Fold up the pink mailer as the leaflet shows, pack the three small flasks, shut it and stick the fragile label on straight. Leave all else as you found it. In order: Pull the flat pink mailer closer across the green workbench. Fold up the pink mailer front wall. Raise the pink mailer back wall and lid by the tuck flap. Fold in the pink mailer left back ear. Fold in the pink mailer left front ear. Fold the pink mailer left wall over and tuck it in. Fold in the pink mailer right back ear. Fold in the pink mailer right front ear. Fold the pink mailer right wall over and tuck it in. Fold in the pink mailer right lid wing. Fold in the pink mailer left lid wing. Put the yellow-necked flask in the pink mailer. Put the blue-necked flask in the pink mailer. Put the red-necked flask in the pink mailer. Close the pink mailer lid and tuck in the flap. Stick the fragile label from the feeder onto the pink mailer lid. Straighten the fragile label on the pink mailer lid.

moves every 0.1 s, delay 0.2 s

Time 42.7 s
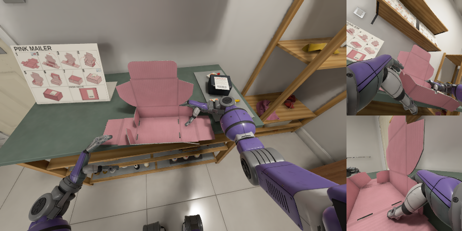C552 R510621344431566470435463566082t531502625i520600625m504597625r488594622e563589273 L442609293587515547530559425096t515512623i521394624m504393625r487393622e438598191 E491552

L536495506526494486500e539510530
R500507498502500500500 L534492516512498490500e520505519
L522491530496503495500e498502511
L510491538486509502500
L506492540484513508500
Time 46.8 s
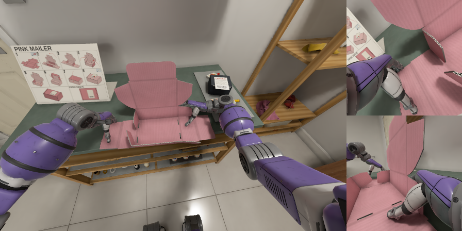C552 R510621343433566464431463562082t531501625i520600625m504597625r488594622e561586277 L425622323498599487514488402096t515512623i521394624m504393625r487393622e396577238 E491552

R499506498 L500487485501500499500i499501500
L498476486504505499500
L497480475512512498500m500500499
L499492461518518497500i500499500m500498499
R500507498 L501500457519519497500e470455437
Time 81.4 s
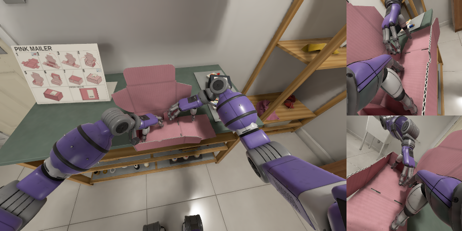C552 R510615337476597499403476493096t514487623i521602625m504607626r488607621e569586274 L475623323502600503432504427096t515512623i521397625m504394626r488393622e407582250 E491552

R560501488
R561502485r501499500
R558503478 Lm499493499
R553504467
R543504457 Lm498493499
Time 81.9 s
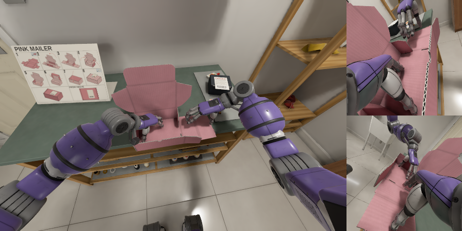C552 R537615329476597499403476494096t514487623i521602625m504607626r487608621e586584262 L475623323502600503432504427096t515512623i521397625m504394626r488393622e407582249 E491552

R529503446
R514502443 L499512498m499495500
R490501451
R470501468 Li500498499m499496501
R463501489 Lm500497501
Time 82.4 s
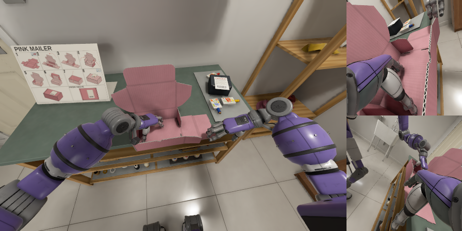C552 R552616304476597499403476494096t515487623i521602625m504607626r487608621e599583237 L475624323501600503432503427096t515513623i521396625m503392624r488393622e407582250 E491552

R468501509 Lt501498500
R480500527
R491499536e485505534 Li500495498m500498501
R489498538500500501500r500499501 Lt502497501
R481498535 Lt502496501i500494498m500499501
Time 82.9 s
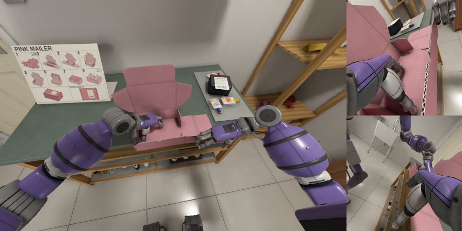C552 R538616305476597498403476494096t515487623i521602625m504607626r488607621e593587244 L475624323501600503432503427096t515513622i521398625m504392625r488393622e407582250 E491552

R472499528 Li500495498
R466499519 Lt502495501i500497499
R462500507r498502499 Lt501494502m500500502
R463500497r499501499 Li500501501
R467501486 Lt501493502m500501502
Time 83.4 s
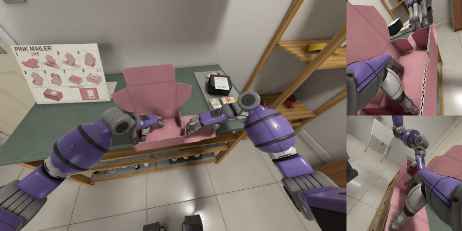C552 R526615318476597498403476493096t514487623i521602625m504606626r488606622e583589257 L475623323501600503432503427096t515512622i521393624m504391625r488393622e407581250 E491552

R474501481i500507498r501500500 Lt501494501
R486502486i501508497 Lt501495501
R495501494i501508497 Lm499502501
R499501499 Lt501496501
Ri502506498
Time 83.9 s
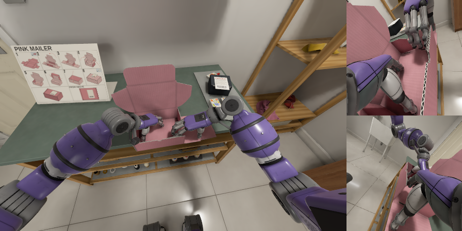C552 R513615312476597499403476494096t515487623i520603625m504607626r488607621e579592255 L475623323501600503432503427096t515512623i521394624m504392625r488393622e407581250 E491552

Ri502506498 Lm500503501
R507500507
R519500520
R536499528500501501500 Lm500504502
R551498527500503503500i501500500
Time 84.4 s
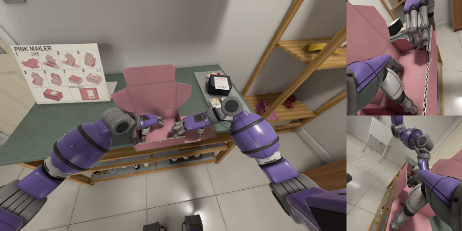C552 R515615314476597498403476494096t515487623i521610623m504607626r488607621e580591256 L475623323501600503432503427096t515513622i521394624m504392625r488393622e407581250 E491552

R552500507501509507500i500497501e521496478
R544505479502518514500i499496501e519508439 Lm499505502
R534511456503524519500i499497501e510514407
R528515447504527521500e494512396
R520525451504525521500e474510406 Lt501495501m500505502
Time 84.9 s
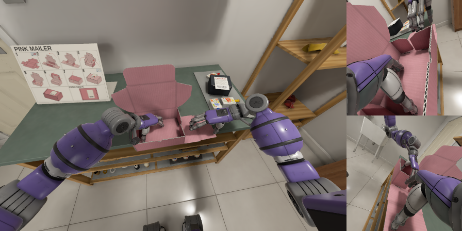C552 R537616315462592506408462510096t515488623i521606624m504607626r488607621e588591237 L475624323501600503432503427096t515513622i521394624m504392625r488393622e407581250 E491552

R505543463505520521500e457512434
R490557479506513520500e451516471 Lm500506502
R478564493507507518500e459517502
R475553507505503513500e478513523 Lm500507502
R477534522503501507500e489509532
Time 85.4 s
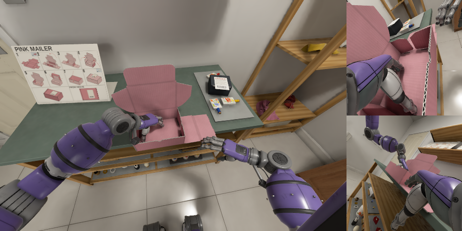C552 R539634298437571531436430531096t515487623i521606624m504607626r488607621e570598212 L475624323501600503432503427096t515512622i521394624m504392625r488393622e407582250 E491552

R485515526
R493505516 Lm501508503
hold
R500500501
hold
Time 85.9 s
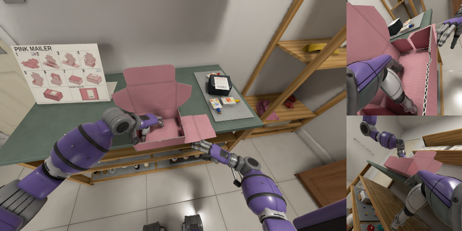C552 R531646306431564535443423529096t515487623i521606624m504607626r488607622e567601222 L475624323501600503432503427096t515512623i521394624m504392625r488393622e407581250 E491552

Lm500508502
hold
Rr499500500 Lm500509502
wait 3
Lm500509502
hold
Lt500496501m500510502
hold
hold
R503492503500497501500r500501500
R507479507501492503500t501501500i500497501m500499500r501500500
R509468511502489504500t501502501r500497500
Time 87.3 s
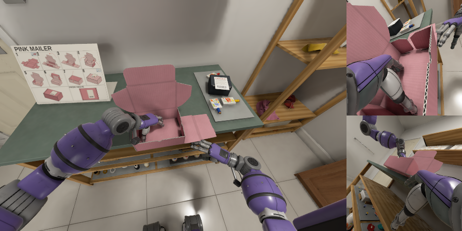C552 R531645306432564535443423529096t515487623i521606624m504607626r487607622e567601223 L475624323501600503432503427096t515513622i521394624m504393625r488393622e407582250 E491552

R509464514501489503500t500503501i500498501m499498499 Lm501510502
R508464516499489499500m499499499r500498500
R509463518498490495500t500503501i500499500
R507465519498491492500i500498501r500497500
R505465519498490492500t500508502i500497501m500499500 Lt500495501
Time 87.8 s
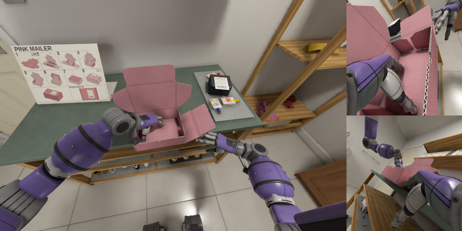C552 R535629311425562522440422518096t515490624i521603625m504602625r487604622e577598232 L475624323501600503432503427096t515513622i521394624m504393625r488393622e407582250 E491552

R499465519499488494500t500514503i500494502m500497500
R491466519499487495500t500516502i500492502m500496500r500496500
R483468519499485496500t500522501i500489502m500495500
R478471518500485496500t501529498i499484501m500493500r500498500 Lm501511502
R474474517500486496500t501522497m500494500
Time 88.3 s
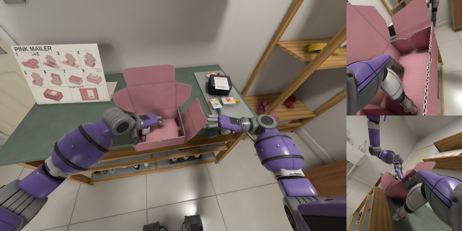C552 R535611320430572506429430506073t515507627i521594627m504596626r487599622e583592249 L475624323501600503432503427096t515512622i521394624m504393625r488393622e407582250 E491552

R470479516500488496500t500477498i500512497m500502500
R466484512500490494500t499470499i501514497r500497500
R464489507501493491500t499488499i501497498m500491500r500489501 Lt499495501m501511503
R465494501502497487500t500499499i500494499m500494500r500490500
R466501498503499484500t500495499i500502499m500500499r500500499
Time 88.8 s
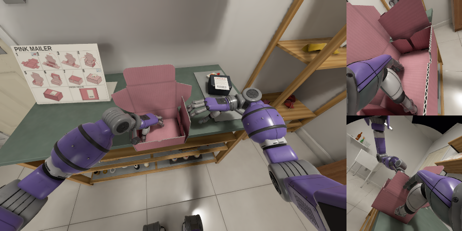C552 R521600326438578491423437490074t515504626i521593626m504593626r488596622e577587267 L475624323501600503432503427096t515512622i521394624m504393625r488393622e407581250 E491552

R469510496504500481500t500497499i500504499m500503499r500501499
R472518496504500478500t500497500i500501500m499500500r500499500
R479525497504500474500t500504500i500495500m500495500r500494500
R486530499505500471500t500505500i500494500m500495501r500494500 Lt499496500
R495531500505500473500t500510500i500495500m500495501r500495500 Lm501512502
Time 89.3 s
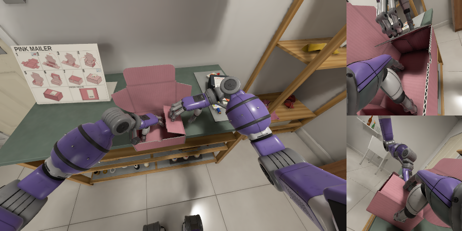C552 R506604325467594494407466485068t515503625i521587625m504586625r488589622e573585272 L475624323501600503432503427096t515512623i521394624m504393625r488393622e407582250 E491552

R503529502504500478500t500510499i500495500m500495500r500495500
R506523502503500485500t500502500i500498500m500499500r500493500 Lm500512502
Rt500501500i500497500r500495500
R502504501500500498500t500505500i500493500m500496500r500496500
Rr500499500
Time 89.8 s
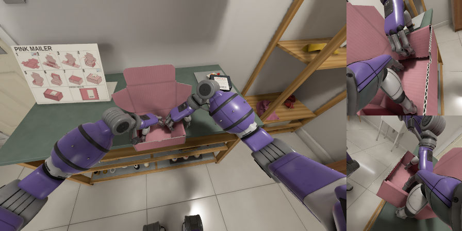C552 R506618325504600501401504484053t515513624i521580625m504581625r488579621e571584276 L475623323501600503432503427096t515512622i521394624m504393625r488393622e408582250 E491552

Ri500493500m500495500r500499500 Lm501512502
R500500501t500504499i500493499m500495499r500499500
Rt500504499i500493499
R498504504501500497500t500504499i500493499m500496499
R497508509501500494500t500503500m500497500r500499500
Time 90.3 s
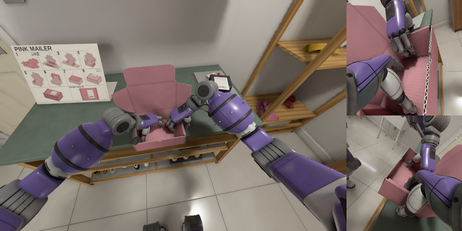C552 R507618325505600501401505484040t515520624i521575625m504576625r488577622e571584276 L475623323501600503432503427096t515512622i521394624m504393625r488393622e408582250 E491552

R498507510i500495499m500497500
R500503507500500500500t500502500i500495499m500497500 Lm501513502
R502499503499500505500t500502500i500495500r500499500
R504498502499500508500t500502500
R505498502499500510500t500502500i499495500m500497500
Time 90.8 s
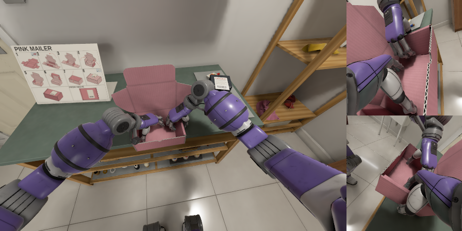C552 R506620328509600501402509484032t516524623i522571625m504572625r488576622e569583278 L475624323501600503432503427096t515512622i521394624m504393625r488393622e408582250 E491552

R505498501498500510500t500503500i499493499r500499500
R505497502498501510500t500504500i499492499m500496500
R505498502498501509500t500505499i500491498m500495499r500499500
R505499502499500508500t500506499i500490498m500494499r500499500
R504499502499500506500t500506499i500490498m500494499r500498500
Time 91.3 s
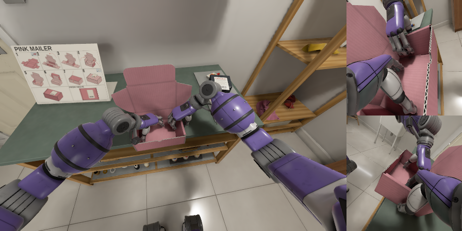C552 R507618328492600499402492485026t516528623i521569626m504570625r488574622e572584275 L475624323501600503432503427096t515512622i521394624m504393625r488393622e408582250 E491552

R503499501499500504500t500506499i500489498m500494499
Rt500506498i499488497m500493498r500498500
Rt501507498r500498500
Rt501508498i499487497m501493498
Rt501509497i500487496r500498500
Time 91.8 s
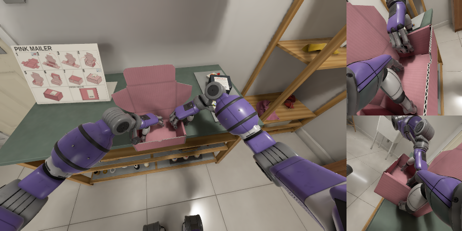C552 R507618328484599497403484484020t516533623i521567626m503568626r488572621e572585274 L475623323501600503432503427096t515512622i521394624m504393625r488393622e408582250 E491552

Rt501510497i500486496m501492497r500498500
Rt501511496m500492497r500498500
Rt501512496i499485496r500497499 Lm501513503
Ri499484495m500491497
Rt501514495r500497500
Rt502515495i500483495r500498500
Rt502516494
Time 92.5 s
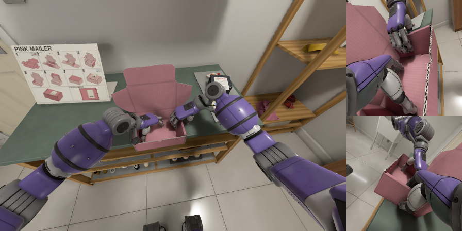C552 R507618328484599497403484484019t516533623i521567626m504567626r488568621e572585274 L475623323502600503432503427096t515512622i521394624m504393625r488393622e408582250 E491552

Rt502517493i499482494m500490496r500497499
hold
R503499501500500502500t502519492i499481493 Lm500514502
R503498502499500504500
R504497502499501506500t503521492i499480493m501489496
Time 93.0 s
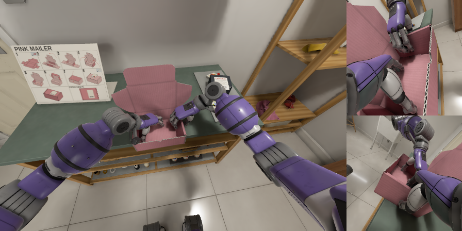C552 R507618328483599497403483484018t516534622i521566626m503567625r487567621e572585273 L475623323502600503432503427096t515512622i521394624m504393625r488393622e408582250 E491552

R503495502499501507500t503523491i499478493m501488496
R503494501499500508500t503524490i499479493m501489496r500498500
R502493501499500508500t503524490i499480493m501490497r500498500 Lt500496501m501513502
R501494501499500507500t503524489i499484494m500493498r500498500 Lt500496501
Ri499483493m500492497r500497500
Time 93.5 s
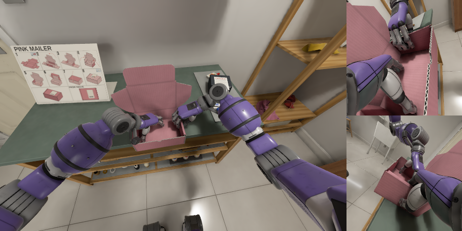C552 R508617328472596496405472485004t516539622i521558624m504559624r488564621e573586271 L475623323502600503432503427096t515512622i521394624m504395625r488393622e407582250 E491552

Rt503525488i499481493m500491497 Lm500511502
Rt503526487m501490496r500498500
Rt503527487i498481492r500498500
hold
Rt502525489i497483493m500491497r500498500 Lm500510502
Rt502523491i499484494m500492497 Lt501496501
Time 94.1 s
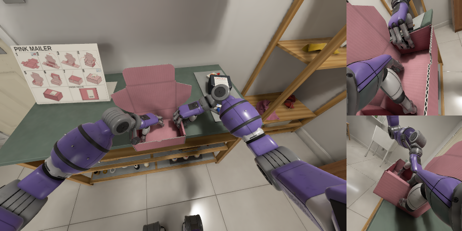C552 R508617328469595495406469485004t516538622i522556626m505557625r488560621e573586271 L475623323502600503432503427096t515512622i521394624m504395625r488393622e407581250 E491552

Rt502521492i500485494
Rt502518493i500487495m500494497
Rt501515494i498490496 Lm501509503
Rt500513495i498491496m500495497
Rt500512496i499492497m500496498r500500501
R500498501500500499500
R499500501501500494500t501514495r500499500
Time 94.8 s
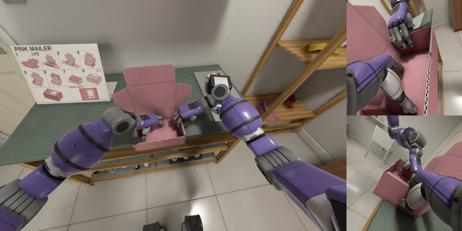C552 R508617328469595495406469485005t516536624i521556626m504557625r488560621e573586271 L475623323502600503432503427096t515511622i521394624m504394626r488393622e407581250 E491552

R498503500502500488500t501516494i499491497m500494498r500497499 Lm500509502
R497505500502500486500
R497507500502500485500
R498509500502500485500t500514495r500499500
R498511500502500486500 Lm501508501
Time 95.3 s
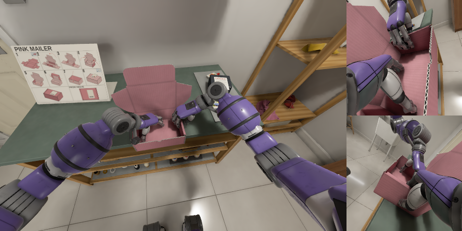C552 R508617328484599498402484484004t516537624i521556626m504556625r487558621e572584274 L475623323501600503432503427096t515511622i521394624m504394626r488393622e407582250 E491552

R498512500501500487500
R498513500501500489500
R499512500501500490500
R500512500501500492500m500494497r500498499 Lt502497501
R500512500500500493500
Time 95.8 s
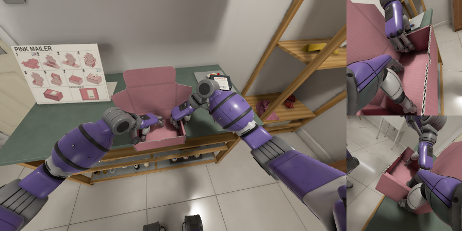C552 R507619329506600502401506484004t516537623i521556626m504556625r487558621e570582278 L475624323501600503432503427096t515511622i521394624m504394625r488393622e408582250 E491552

R500512499500500494500
Rt501517494r501500500 Lm501508502
Rt501519493i499491497
R502509500
Rt501518494
